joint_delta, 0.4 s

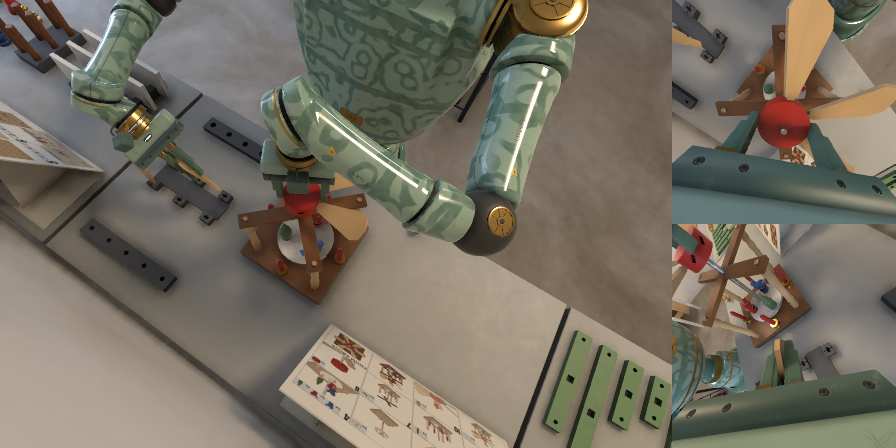R joints 42 51 -41 97 129 -90 -12, 449 -195 173, -7 72 -69, 89 -26 -37, 4. L joints 77 19 -69 110 131 -139 -11, 399 42 258, -1 -1 -100, -50 87 -1, 67. Torso joints 347. Base. Camera 642 237 832, -36 -18 -92, -54 84 5

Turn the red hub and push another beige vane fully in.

R375505574581577693542496 L500500500500499500500490 B500500500
